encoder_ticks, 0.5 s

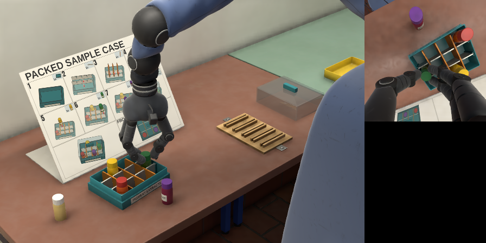R joints 115 -3 -109 100 -65 19 118, 633 244 70, 2 2 -100, 25 97 2, 15, tips 0 -20 176, 15 15 177, -15 20 178. Torso joints 550. Camera -566 768 916, 77 -40 -50, -47 -88 -2
3351,2012,804,3183,1311,2266,3389,15,0,-20,176,15,15,177,-15,20,178,550

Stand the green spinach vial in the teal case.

3350,2012,804,3182,1312,2265,3389,24,0,-25,176,15,20,177,-15,24,178,550
